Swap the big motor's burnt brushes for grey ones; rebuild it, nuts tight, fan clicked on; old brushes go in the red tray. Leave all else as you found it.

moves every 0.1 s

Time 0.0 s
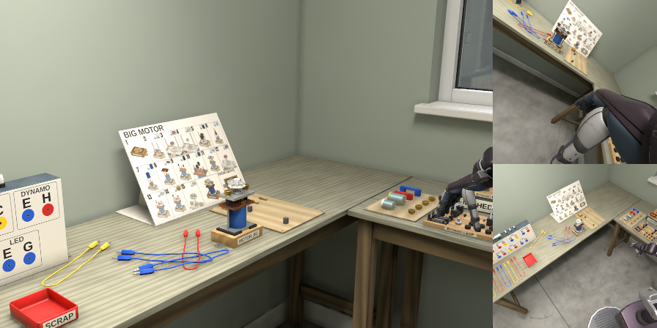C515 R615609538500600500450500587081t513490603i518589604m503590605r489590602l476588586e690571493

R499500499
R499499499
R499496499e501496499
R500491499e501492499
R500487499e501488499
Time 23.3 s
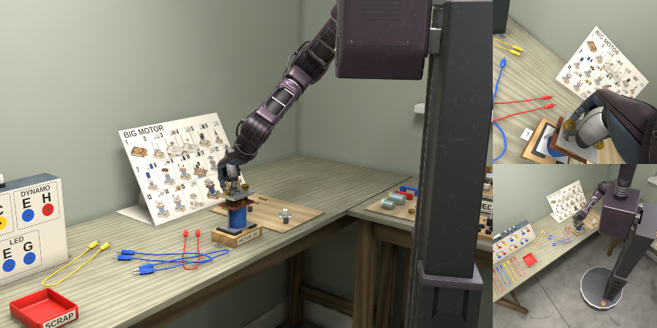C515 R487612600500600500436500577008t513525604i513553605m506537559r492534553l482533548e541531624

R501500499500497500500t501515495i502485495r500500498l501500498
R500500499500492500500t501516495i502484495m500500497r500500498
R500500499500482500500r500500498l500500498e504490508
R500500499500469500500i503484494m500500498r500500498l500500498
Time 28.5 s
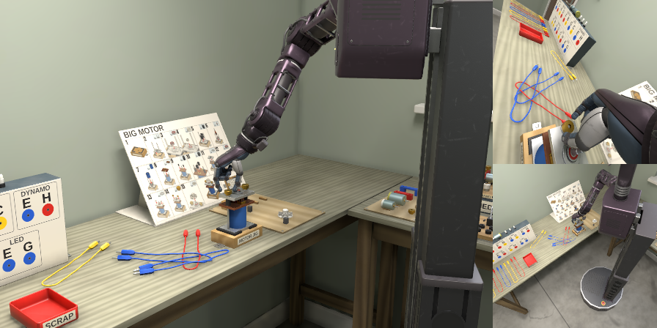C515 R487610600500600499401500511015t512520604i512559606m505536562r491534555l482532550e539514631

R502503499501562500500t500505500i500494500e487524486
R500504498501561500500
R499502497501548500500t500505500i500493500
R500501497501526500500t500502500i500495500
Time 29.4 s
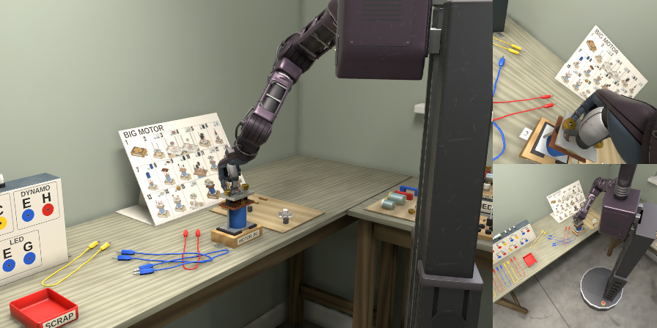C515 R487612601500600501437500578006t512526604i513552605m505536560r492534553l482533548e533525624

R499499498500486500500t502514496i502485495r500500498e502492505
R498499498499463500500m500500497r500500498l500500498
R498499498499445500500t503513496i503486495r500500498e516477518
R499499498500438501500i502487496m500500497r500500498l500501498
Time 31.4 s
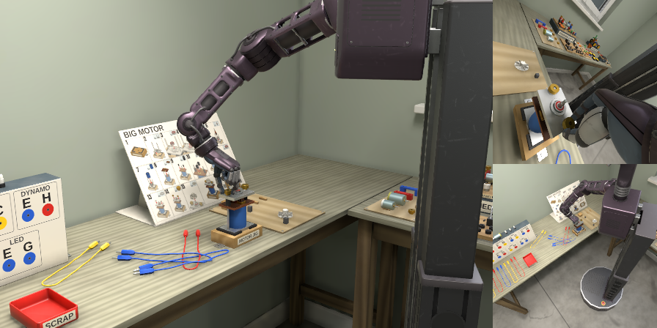C515 R487611599500600499600500497007t514526605i513553606m505538553r492536547l481535543e507520606

R501499499501438500500
R501500500500438500500
R500500500500439500500
R500499500500438500500
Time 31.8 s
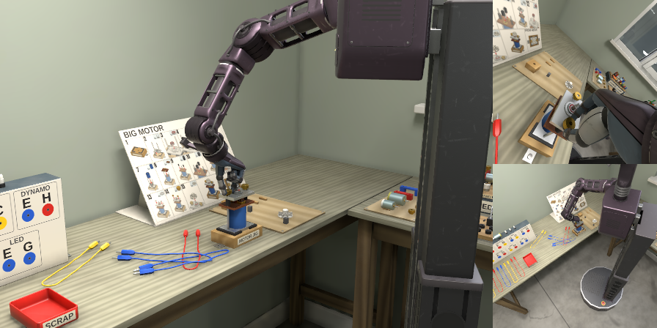C515 R487611600500600500566500575007t513526605i513553606m505538553r492536547l481535543e503514604

R500500499500451500500
R500500499500474500500
Rt500505498i501493498
R499499498t500499500i500499500
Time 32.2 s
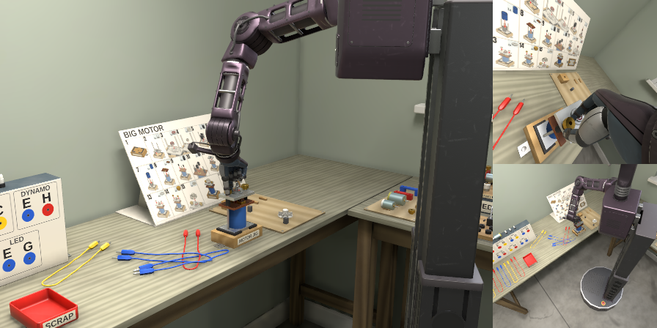C515 R487611600501600500526500597007t513526604i513553606m505538553r492536547l481535543e502511604

R499497499501514501500t500498500i500502500
R499496499501537501500t500496500i500504500
R500496500500555500500t500494500i500505499m500500502r500500501l500500501
R500497500499562500500t500496500i500504499m500500505r500500503l501498504
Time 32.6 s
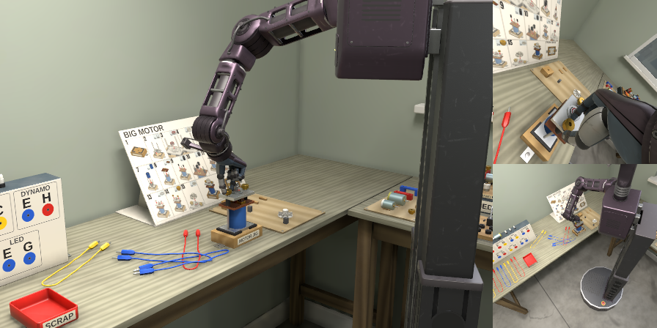C515 R487610600500600500565500576014t513522604i513558606m505538554r492536547l481535543e503513604

R500498500499562500500i500501500m500499506r500499504l500499503
R501498500500563500500m500499506r500498506l500498504e507511504
R501499499500562500500l500499503
R500499498500562500500r500499503
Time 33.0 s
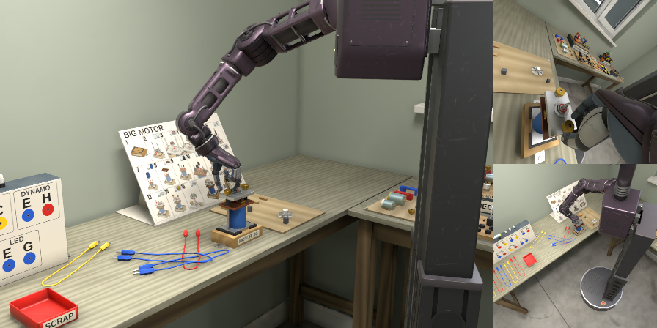C515 R486610600500600500600500496016t513520604i513559606m505536561r492534554l482533548e507518606

R501500498499561500500m500500501l501500502
R501500499499562500500m500500501r500500501
R502500499500562500500
R502500499500562500500
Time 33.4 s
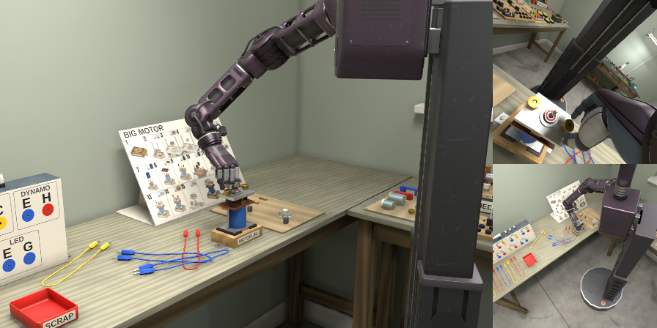C515 R486610600500600500561500420016t513520604i513559606m505536562r492534555l482533550e517520615

R501499499500562501500
R501499499500562501500
R501499498500562501500
R501499497500562501500
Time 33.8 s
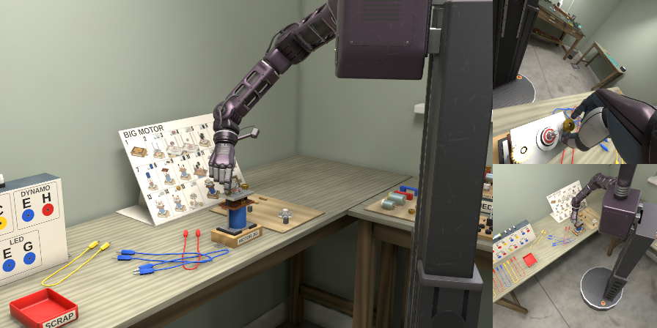C515 R486610601501600501477501403016t513520604i513559606m505536562r492534555l482533550e533517627

R501499497500562501500
R501499496499561501500
R500499496499562501500e500488504
R500499498500562501500e501501500
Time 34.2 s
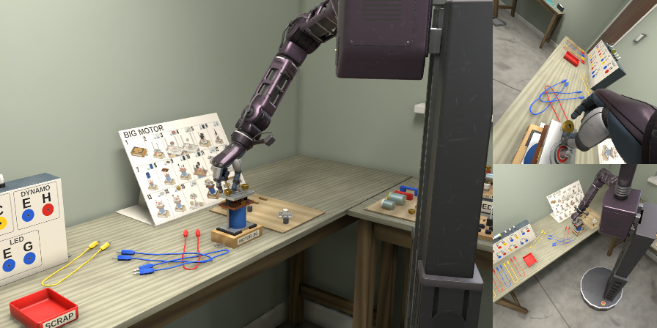C515 R486610600500600499415500447016t513520604i513559606m505536562r492534555l482533550e538512632

R502501500501562499500
R503502500500562500500
R502504499500562500500t500505500i500493500e489525486
R500504498501561500500e481526480
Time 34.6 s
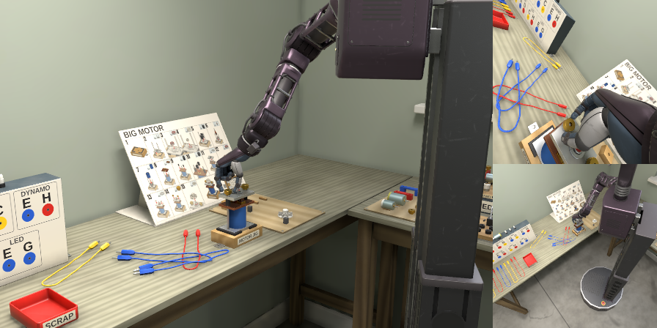C515 R487611601500600499409500543014t513521605i513557606m505536562r492534555l482533550e537519629

R499503497501549500500t500505500i500493499e482521482
R500501497501525500500t500504500i500498499
Rt500501500i500496499
Rt501504499i501491498
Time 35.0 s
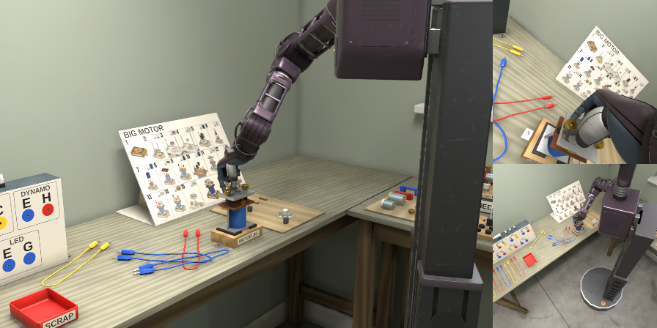C515 R487612600500600500437500577009t512524605i513554606m505536562r492534555l482533550e532524624

Rt501509497i502487496m500500498r500500498l500500498
R500500498500500500500i502489497
Rt500502499i500497499m500500499r500500499l501500500
Rt500498500i499502500m500500501r500500501l500500501
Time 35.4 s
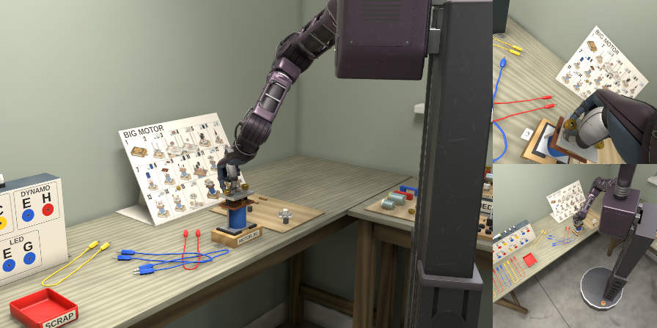C515 R487612600500600500437500577007t512525604i514553606m505536560r492534554l482533548e532524624

Rt500496501i499504500
Rt500494501i500505500m500500501r500500501l500500501
Rt500496500i500504500
hold
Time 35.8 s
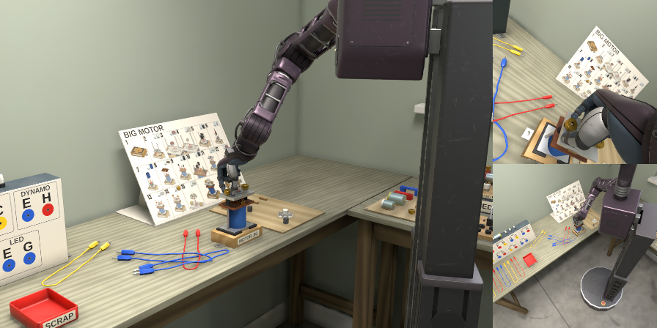C515 R487612600500600500437500577016t512520605i513559606m506536562r492534555l482533550e532524624

hold
Rm500500501
Rt500501500i500499500
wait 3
R501499500
R501499501t500505500i500493500
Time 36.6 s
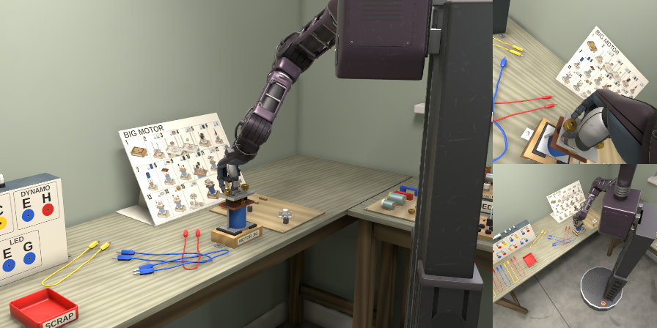C515 R487612600500600500437500577015t512520604i513558606m506536563r492534555l482533550e532524624

hold
R500500500t500505500i500493499
R500501499t500502500i500497499
Rt501504499i501493498m500500499
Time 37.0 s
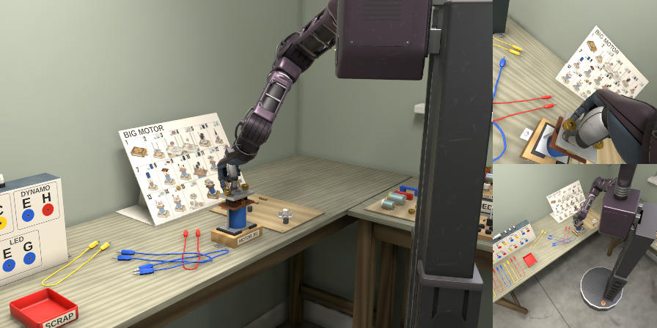C515 R487612601500600500437500577009t512524605i513553606m506536563r492534555l482533550e532524624

Rt501509497i502489497m500500498r500500498l500500498
Rt501512496i502486496m500500497
Rm500500497r500500497
Rm500500497l501500498
Rm500500497r500500498
R500500498r500500498l500500498
Rm500500497r500500498l500500498
hold
